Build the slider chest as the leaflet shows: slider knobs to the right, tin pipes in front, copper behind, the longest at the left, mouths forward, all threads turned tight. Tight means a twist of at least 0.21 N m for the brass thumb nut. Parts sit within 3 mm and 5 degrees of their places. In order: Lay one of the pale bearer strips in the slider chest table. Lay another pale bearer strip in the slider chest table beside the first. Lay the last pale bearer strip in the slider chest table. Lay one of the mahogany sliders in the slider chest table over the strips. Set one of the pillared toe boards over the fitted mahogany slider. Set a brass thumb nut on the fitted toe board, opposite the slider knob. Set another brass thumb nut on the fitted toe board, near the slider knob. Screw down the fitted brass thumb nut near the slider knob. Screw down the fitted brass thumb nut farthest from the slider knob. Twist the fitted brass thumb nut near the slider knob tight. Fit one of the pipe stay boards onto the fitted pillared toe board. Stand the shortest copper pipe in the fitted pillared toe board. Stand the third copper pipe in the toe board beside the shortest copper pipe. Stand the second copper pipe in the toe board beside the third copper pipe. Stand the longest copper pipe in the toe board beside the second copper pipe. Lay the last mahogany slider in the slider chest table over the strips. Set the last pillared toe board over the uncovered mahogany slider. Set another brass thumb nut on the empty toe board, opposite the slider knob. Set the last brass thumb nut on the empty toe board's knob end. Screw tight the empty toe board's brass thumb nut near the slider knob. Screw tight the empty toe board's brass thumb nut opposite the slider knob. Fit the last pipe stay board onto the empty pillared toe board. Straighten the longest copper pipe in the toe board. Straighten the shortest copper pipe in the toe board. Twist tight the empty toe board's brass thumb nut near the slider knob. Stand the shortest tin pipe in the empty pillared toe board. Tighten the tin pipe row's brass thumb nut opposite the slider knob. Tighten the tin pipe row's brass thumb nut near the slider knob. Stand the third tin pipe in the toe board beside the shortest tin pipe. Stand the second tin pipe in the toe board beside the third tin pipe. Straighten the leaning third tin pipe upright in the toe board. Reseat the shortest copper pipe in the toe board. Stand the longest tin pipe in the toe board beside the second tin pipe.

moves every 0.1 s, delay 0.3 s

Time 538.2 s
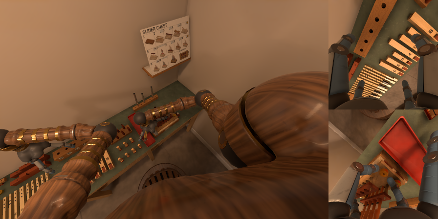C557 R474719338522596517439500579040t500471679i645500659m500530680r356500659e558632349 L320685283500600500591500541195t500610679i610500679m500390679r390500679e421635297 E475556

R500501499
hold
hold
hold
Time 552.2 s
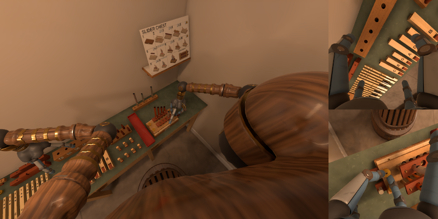C557 R523718375487596474411501546012t500495677i645500658m503527686r354500658e610611338 L319685283500600500591500541195t500610679i610500679m500390679r390500679e419635296 E475556

hold
hold
R491506491499503502500
R491506491499507502500
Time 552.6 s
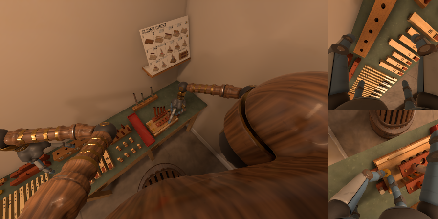C557 R522718375486596474413501550012t500495677i645500658m503527686r354500658e611611337 L319685283500600500591500541195t500610679i610500679m500390679r390500679e419635297 E475556

R491506491499508502500
R491506491499508502500
hold
hold
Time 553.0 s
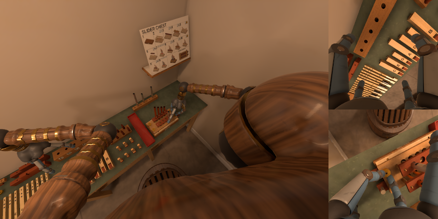C557 R523718375484596475417501555012t500495677i645500658m503527686r354500658e612612336 L319685283500600500591500541195t500610679i610500679m500390679r390500679e419635297 E475556

hold
R492505493
R494503494
R495502496
R497500497500499501500
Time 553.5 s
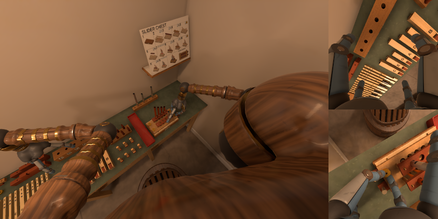C557 R523718375483595476420501559012t500495677i645500658m503527686r354500658e613613334 L319685283500600500591500541195t500610679i610500679m500390679r390500679e419635297 E475556

R498499498500498501500
R498497499
R498497499500499501500
Rt500512494
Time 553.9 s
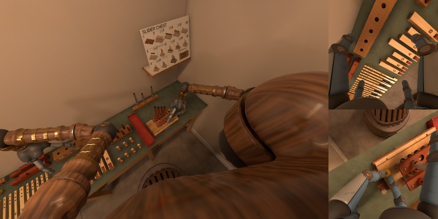C557 R523717375483595475419500558012t500495677i645500658m502527686r354500658e614612334 L319685283500600500591500541195t500610679i610500679m500390679r390500679e419635296 E475556

Rt500513494m499485494
Rt500513494
Rt500510495m499488495
R498497499t500503498m500496499
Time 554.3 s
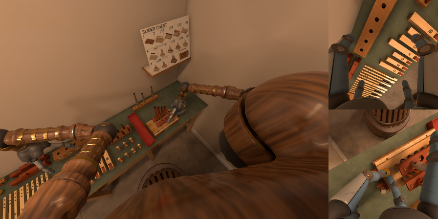C557 R523717375483595475418500557012t500495677i645500658m501527686r354500658e614612334 L319684283500600500591500541195t500610679i610500679m500390679r390500679e420635296 E475556

R498496500500498500500t500499500m500500499
R497494500500496500500t500498499m500501500
R497492500500496500500t500498499m500502500e495494508
R497492500500496500500t500493500m500501499e495493508
R498493501500496500500t500487501m499500496
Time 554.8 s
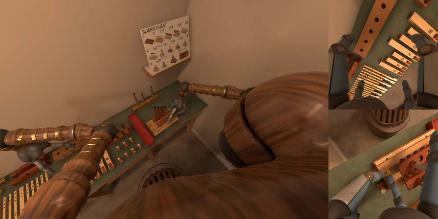C557 R523716375483595475417500556013t500495679i645500658m501527686r354500658e614612335 L319685283500600500591500541195t500610679i610500679m500390679r390500679e420635296 E475556

Rt500483501i501500499m499502495
R499498499t500482500m499505495
Rt500488500m499504497
Rm499502498
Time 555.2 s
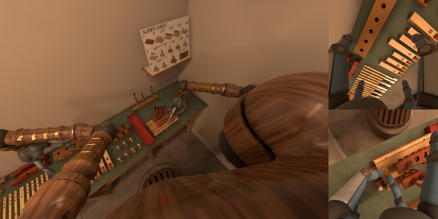C557 R522714376485595473414500551019t500488678i645500658m501527684r354500658e613609337 L319685283500600500591500541195t500610679i610500679m500390679r390500679e420635296 E475556

R500496500500499500500m500500499
R500482503500498500500m500499500
R501470506500497500500
R501477504500497500500
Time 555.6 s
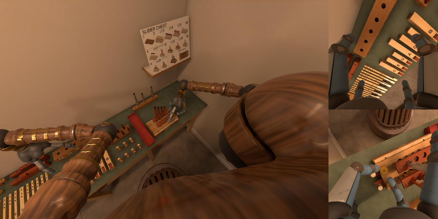C557 R522713376485595473414500550039t500472678i646500657m500531679r354500658e612609337 L319685283500600500591500541195t500610679i610500679m500390679r390500679e420635296 E475556

R500491500
hold
hold
Rt500499500
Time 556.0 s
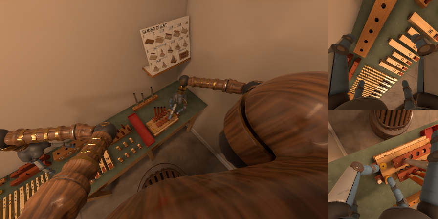C557 R523705378486595473412500547040t500471679i646500657m500530679r354500658e614605339 L319685283500600500591500541195t500610679i610500679m500390679r390500679e420635296 E475556

Rt500488504i495500504m500511503r505500504
Rt500464508i484500512m500537507r516500512
Rt500439505i472500518m500563504r528500518
Rt500441499i469500518m500567497r530500517
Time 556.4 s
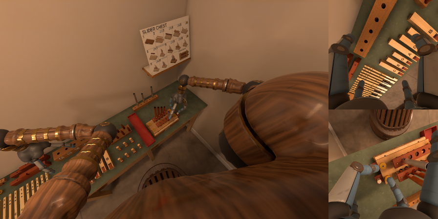C557 R523704378486595472412500547040t500470679i646500657m500530679r354500658e613605339 L319685283500600500591500541195t500610679i610500679m500390679r390500679e420635296 E475556

Rt500455493i478500511m500548493r522500511
Rt500476493i488500505
hold
hold
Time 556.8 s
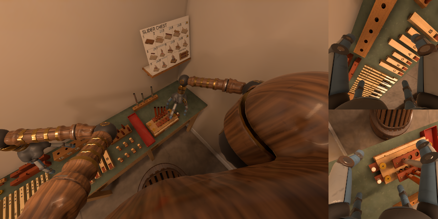C557 R523705378486595472412500547168t500406684i617500676m500594684r383500676e613605339 L319685283500600500591500541195t500610679i610500679m500390679r390500679e420635296 E475556

Rm500501499r501500500
R498496499t500507500i497500500m500498499r504500500
R490483498502498500500t500514500i491500500m500492500r509500500e496491508
R481469498504496500500i488500500m500488500r511500500e494483513
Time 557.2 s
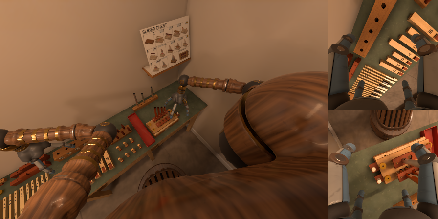C557 R523705378486595472412500547195t500390679i610500679m500609679r390500679e613605339 L319685283500600500591500541195t500610679i610500679m500390679r390500679e420635296 E475556

R477464502504495500500t500509500i488500500m500488500r511500500e490480517
R476465508504495500500t500505500i489500500m500489500r511500500
R476468515504496499500t500504500i489500500m500489500r511500500
R475472521504496499500t500504500i488500500m500489500r511500500
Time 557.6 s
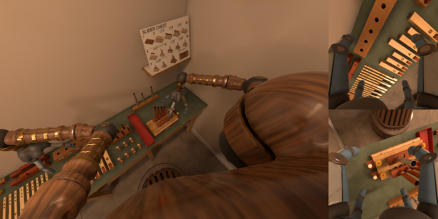C557 R517696378487596475410498543177t500403679i599500679m500599679r400500679e613601341 L319685283500600500591500541195t500610679i610500679m500390679r390500679e420635296 E475556

R473478524504497499500t500506500i488500500m500489500r511500500
R472483525504497499500t500507500i488500500m500489500r511500500e469489522
R468489522505497499500t500508500i488500500m500489500r511500500e465490522
R464497517507497498500t500508500i488500500m500489500r511500500
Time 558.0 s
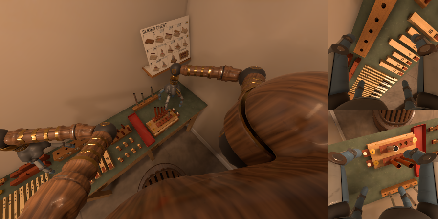C557 R508684385489597480407497538160t500408679i588500679m500588679r412500679e606593350 L320685283500600500591500541195t500610679i610500679m500390679r390500679e420635296 E475556

R462506510508497497500t500509500i488500500m500489500r511500500
R461513505508496497500t500509500i488500500m500488500r512500500
R461516503508496498500t500509500i488500500m500488500r512500500
R461516504509497498500t500509500i488500500m500488500r512500500e459504512
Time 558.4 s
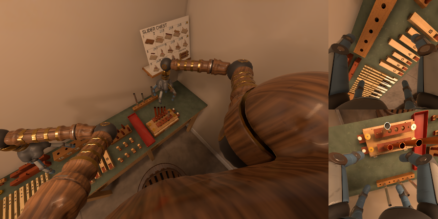C557 R493680396493599488405497533135t500419679i571500679m500573679r426500679e592589359 L320685283500600500591500541195t500610679i610500679m500390679r390500679e420635296 E475556

R460513506509497497500t500511500i488500500m500488500r512500500e455501512
R460508511508496497500t500512500i488500500m500487500r513500500e453501510
R461502516507496498500t500512500i488500500m500487500r513500500e454499508
R463497519506496498500t500512500i488500500m500487500r513500500e455498506
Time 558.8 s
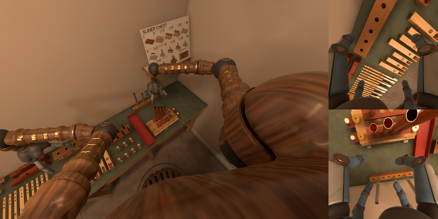C557 R476687399498600499404498527110t500430679i558500679m500559679r440500679e575591365 L320685283500600500591500541195t500610679i610500679m500390679r390500679e420635296 E475556

R464493521506496498500t500512500i487500500m500487500r513500500e454495505
R465491522506496498500t500512500i487500500m500487500r513500500e454494503
R467494521505495498500t500512500i487500500m500487500r514500500e453496501
R471500518504495497500t500512499i487500499m500486499r514500499
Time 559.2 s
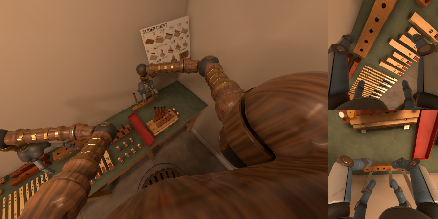C557 R461688406502600507402500522083t500443679i545500679m500546679r453500679e556590369 L320685283500600500591500541195t500610679i610500679m500390679r390500679e421635296 E475556

R481512511504497498500t500512500i492500499m500488499r512500499
R491523505t500512500i494500499m500493499r507500499
R499527501t500511500i496500500m500496500r504500500
R502523499t500509500i499500500m500499500r501500500
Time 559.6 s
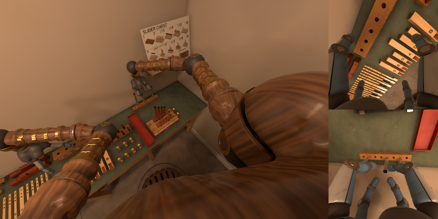C557 R446687417506599514401504514049t500460679i528500679m500529679r471500679e537588369 L320685283500600500591500541195t500610679i610500679m500390679r390500679e421635296 E475556

R503514498t500506497i488500495m500487495r513500495
Rt500501500i498500500m500499500r501500500
R501499499t500502499i497500499m500497498r503500498
R501499499500499500500t500511495i488500493m500488492r512500492
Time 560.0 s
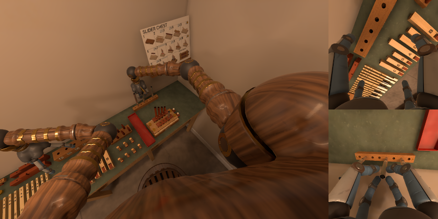C557 R444698417506599515401504514030t500473679i524500679m500523679r476500679e532594367 L320685283500600500591500541195t500610679i610500679m500390679r390500679e421635296 E475556

Rt500500501i503500502m500504502r497500502
Rt500499501i501500501m500501501r499500501
Rt500503498i492500496m500494497r508500496
Rt500511494i483500490m500484491r517500490
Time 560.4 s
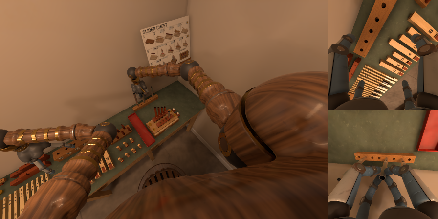C557 R445698418506599515401504513014t500480675i517500675m500514674r484500675e532595367 L320685283500600500591500541195t500610679i610500679m500390679r390500679e421635296 E475556

Rt500509496i486500493m500487493r514500493
Rt500505498i489500494m500492496r511500494
Rt500504498i490500495m500493497r510500495
Rt500503499i492500496m500495498r508500496
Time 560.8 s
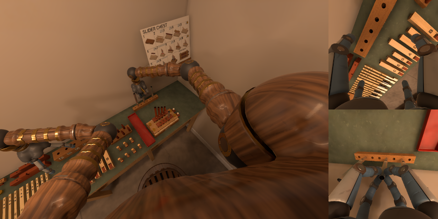C557 R445698418506599515401504513012t500481676i516500676m500513674r485500675e532595367 L320685283500600500591500541195t500610679i610500679m500390679r390500679e421635296 E475556

Rt500501499i494500497m500497498r505500497
Rt500501500i496500498m500499499r504500498
Ri494500497m500497498r505500497
Rt500502499r506500497
R502492499e497495501
R502481499e500489503
R503471495500500503500e512487505
R506468489499500508500e530490505
R512469480499499511500e544493504
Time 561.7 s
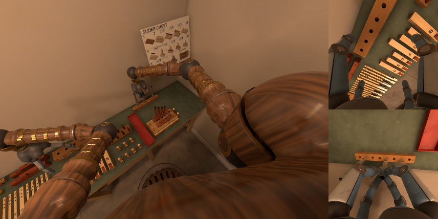C557 R445696418506599515401504513014t500480676i516500676m500514675r484500676e532594367 L320685283500600500591500541195t500610679i610500679m500390679r390500679e421635296 E475556

R517471471498499512500e554497500
R520474463497499513500e557501496
R521476459497499513500e557504492
R521478457498499512500e554506489
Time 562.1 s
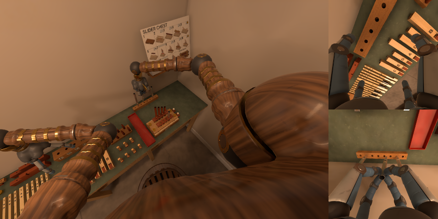C557 R448683411494599515401492513014t500480676i516500676m500514675r484500676e546588369 L320685283500600500591500541195t500610679i610500679m500390679r390500679e421635296 E475556

R522480456498499511500e551508486
R521481456498499510500e547508484
R521481456497499509500e543506483
R521482455498499507500
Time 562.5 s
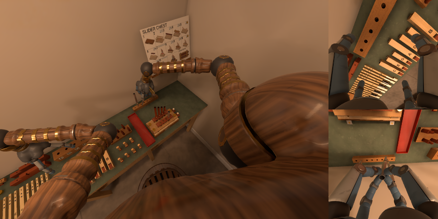C557 R456673394475596513404474512014t500480676i516500676m500514675r484500676e572588366 L320685283500600500591500541195t500610679i610500679m500390679r390500679e420635296 E475556

R521484455
R521486455498500498500
R521490456499500493500e506486501
R525495460500500489500
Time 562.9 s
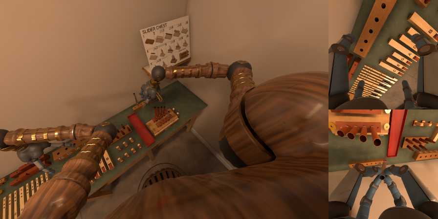C557 R464664375464593511408463511014t500480676i516500676m500514675r484500676e592591358 L320685283500600500591500541195t500610679i610500679m500390679r390500679e420635296 E475556

R531500468500500486500
R536506479501501484500
R540511491501501483500
R542515503502501483500e496482505
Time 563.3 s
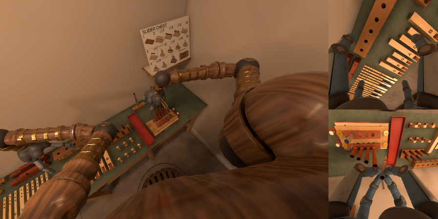C557 R474661359472595512405471512014t500480676i516500676m500514675r484500676e597586357 L320685283500600500591500541195t500610679i610500679m500390679r390500679e420635297 E475556

R542518512502501484500e498485503
R532515512502501488500e498491502
R516507506m500497499e495494502
R503501501500500497500e496499503
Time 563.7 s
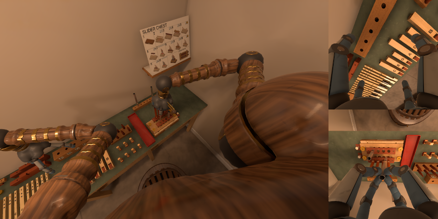C557 R494667355497599515401495513014t500480676i516500676m500514675r484500676e597579358 L320685283500600500591500541195t500610679i610500679m500390679r390500679e420635297 E475556

Re494501503
R499499498
R499500499498503501500
R497502499495507503500
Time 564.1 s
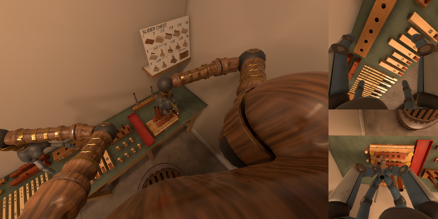C557 R500670358506599515401504513014t500480676i516500676m500513675r485500676e597577358 L320685283500600500591500541195t500610679i610500679m500390679r390500679e420635296 E475556

R497507500494507503500
R498513500t500503499
R499516499
R500517498
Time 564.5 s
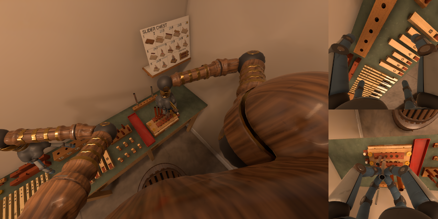C557 R499671358504599510402502520014t500480676i516500676m500513675r485500676e598578358 L320685283500600500591500541195t500610679i610500679m500390679r390500679e420635296 E475556

R500517498
R500517499t500503498
R500513499e496505501
Rr506499497
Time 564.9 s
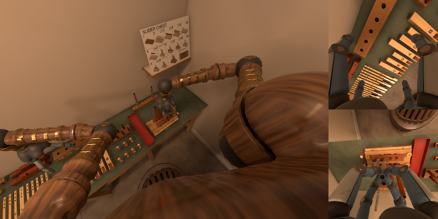C557 R499677358504600508402502521013t500480677i516500676m500513675r484500676e598584357 L320685283500600500591500541195t500610679i610500679m500390679r390500679e420635296 E475556

hold
R500499498
hold
Ri494499497
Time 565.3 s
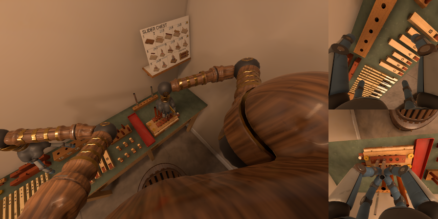C557 R499683358504600508402502521013t500480676i516500676m500513675r485500676e597586357 L320685283500600500591500541195t500610679i610500679m500390679r390500679e420635296 E475556

hold
R499499498
hold
R499499499
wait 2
R501502499500498500500
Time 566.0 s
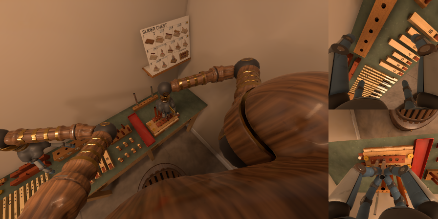C557 R499683358504600508402502521013t500480676i516500676m500513675r485500676e597586357 L320685283500600500591500541195t500610679i610500679m500390679r390500679e420635296 E475556

R501504499500496500500
R501505498500497500500
R500505498
R499504499
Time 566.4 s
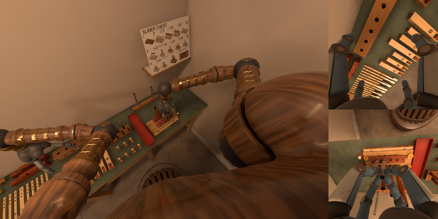C557 R499683358503600508402502520013t500480676i516500676m500513675r485500676e597586357 L320685283500600500591500541195t500610679i610500679m500390679r390500679e420635296 E475556

hold
R500500499
R500501499
hold
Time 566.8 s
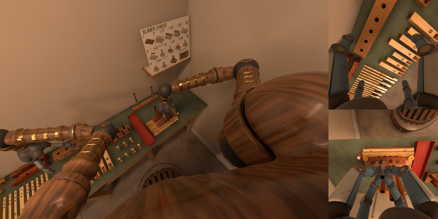C557 R499686358503600508401502517013t500480676i516500676m500513675r485500676e597587357 L320685283500600500591500541195t500610679i610500679m500390679r390500679e420635296 E475556

hold
hold
hold
Rt500502499i497499498m500499499r503499498
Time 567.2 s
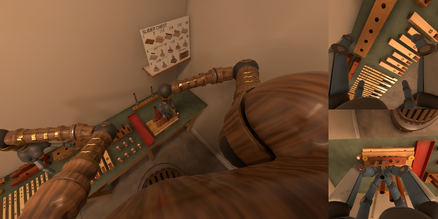C557 R499686358503600508401502517013t500480676i516500676m500513675r485500676e597588357 L320685283500600500591500541195t500610679i610500679m500390679r390500679e420635296 E475556

Rt500501500i499500500m500499500r501500500
R501497499
R503490499t500501500i499500500m500499500r501500500
R503481499
R501472499500500501500t500501499
R501472504500500505500
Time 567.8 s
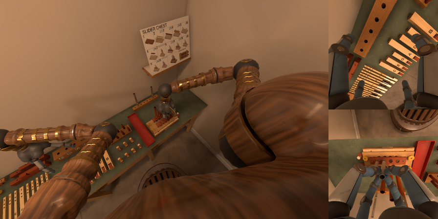C557 R499685358503600508401502517015t500479677i517500677m500514676r484500677e597587357 L320685283500600500591500541195t500610679i610500679m500390679r390500679e420635296 E475556

R503481513500499511500i498500499r502500499
R504492520501499516500t500502499e539505473
R504501524502499518500m500498499e540514468
R503504521502499516500r503500498e531514472
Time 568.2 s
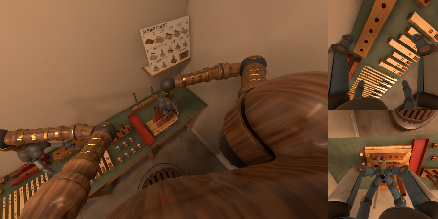C557 R500675360498600508401496517015t500479677i517500677m500514676r484500677e602582355 L320685283500600500591500541195t500610679i610500679m500390679r390500679e421635296 E475556

R502503510t500502499i497500498m500498498e516508485
R500500502m500497498e503505496
Ri497499498r504499498e499503500
Rt500503499
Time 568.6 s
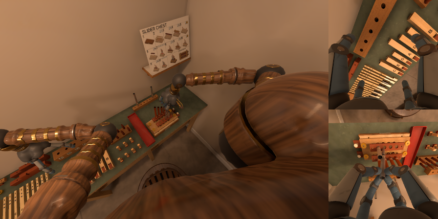C557 R500675369475596510405474515015t500479676i517500677m500514676r483500677e617586343 L319684283500600500591500541195t500610679i610500679m500390679r390500679e420635297 E475556

Rt500497499i502500500m500502500r498500500
hold
Rt500497500i502500500m500502500r498501500
Rt500496500i502500500m500502500r498500500
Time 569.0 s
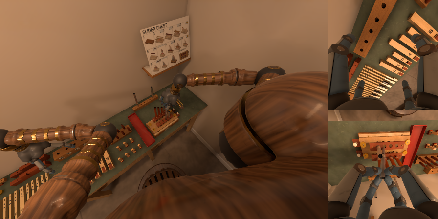C557 R501675369475596510405474515015t500480676i517500676m500514676r483500677e619587341 L320685283500600500591500541195t500610679i610500679m500390679r390500679e420635296 E475556

Rt500496500i502500500m500502500r498500500
Rt500496500i503500501m500502500r497500500
Rt500496500i505500502m500502500r496500501
Rt500496500m500502500r495500502
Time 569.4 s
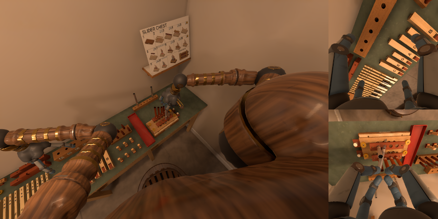C557 R501675369475596510405473515022t500475676i519500676m500516676r481500677e618587341 L319685283500600500591500541195t500610679i610500679m500390679r390500679e420635296 E475556

Rt500495500i503500502m500502500
Rt500495501m500502500
Rt500494501m500502500
Rt500494501m500502500
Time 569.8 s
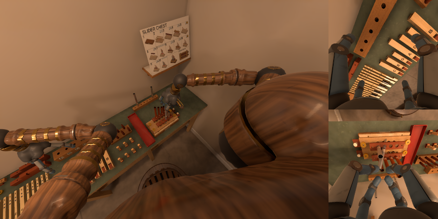C557 R501675369475596510405474515029t500470676i524500678m500519675r476500678e619587341 L320685283500600500591500541195t500610679i610500679m500390679r390500679e420635296 E475556

Rt500494501m500502500
R498500503500500502500t500478502m500509500
R494501522501499508500t500478502m500509500
R490503540501499515500m500510501
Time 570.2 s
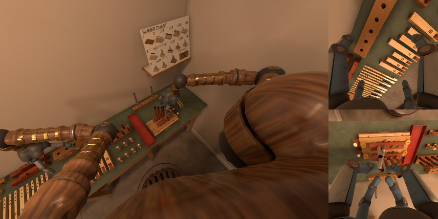C557 R501675369475596510405474515037t500464677i525500679m500520675r475500679e619587341 L319685283500600500591500541195t500610679i610500679m500390679r390500679e420635296 E475556

R488505548501499518500m500512502
R487507549502499518500m500513502e498526492
R485508548502499518500m500513502e493528495
R484509548502499518500m500513502e487535496
